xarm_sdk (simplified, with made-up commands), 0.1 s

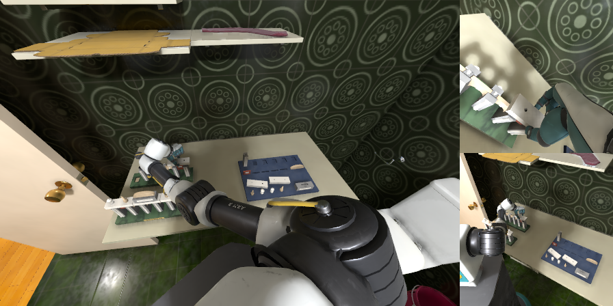R 655 -166 145, -11 -18 -98, 87 -50 0, 20, tips 15 21 124, 15 68 125, 7 45 63, -10 43 56, -22 42 51. Base. Head -38 46. Camera 57 -51 764, 55 -43 -72, -62 -79 0
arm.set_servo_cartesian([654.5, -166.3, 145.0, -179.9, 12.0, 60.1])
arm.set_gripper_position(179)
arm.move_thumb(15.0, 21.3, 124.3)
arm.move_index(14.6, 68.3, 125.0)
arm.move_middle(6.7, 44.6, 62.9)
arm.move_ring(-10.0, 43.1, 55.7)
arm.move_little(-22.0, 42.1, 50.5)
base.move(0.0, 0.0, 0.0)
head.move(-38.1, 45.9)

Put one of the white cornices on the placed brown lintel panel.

arm.set_servo_cartesian([656.3, -165.6, 139.5, -180.0, 11.8, 60.1])
arm.set_gripper_position(46)
arm.move_thumb(16.1, 39.0, 120.4)
arm.move_index(17.1, 52.0, 120.4)
arm.move_middle(6.7, 44.7, 62.8)
arm.move_ring(-10.2, 43.3, 55.6)
arm.move_little(-21.5, 41.6, 50.9)
base.move(0.1, 0.2, 0.0)
